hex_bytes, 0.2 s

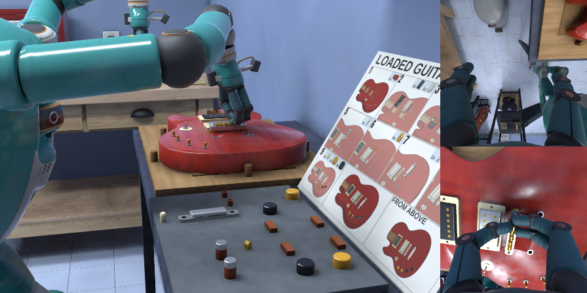R 38 285 1139, 20 98 8, 42 -1 -91, 1, tips 0 -10 130, 12 6 130, -12 9 131. L -224 183 1460, 0 100 0, 13 0 -99, 126, tips 0 75 145, 12 -74 147, -12 -74 147. Base. Camera 1209, 0 29 96, 100 0 0

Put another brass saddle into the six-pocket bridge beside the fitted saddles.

8007F681D800800800FFF800800800800800800800800800800800800800800800000800800800800800800800800800800800800
